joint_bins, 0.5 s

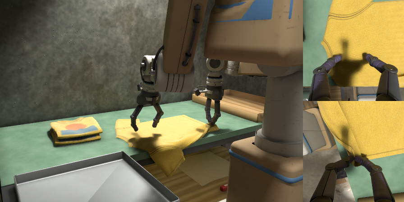R joints 18 -8 -18 75 -21 -95 54, 383 -121 839, 1 0 -100, 97 -23 1, 0, tips 0 -6 146, 0 9 146. L joints 21 -6 -24 73 17 -82 99, 452 143 843, 22 0 -98, 1 -100 0, 61, tips 0 39 146, 0 -38 147. Torso joints 631. Base. Camera -389 614 1175, 84 -49 -24, -51 -86 1

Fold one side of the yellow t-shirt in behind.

118 126 143 141 66 120 109 0 128 128 128 128 128 128 121 132 127 135 129 137 128 121 128 128 128 128 128 128 128 128 128 128
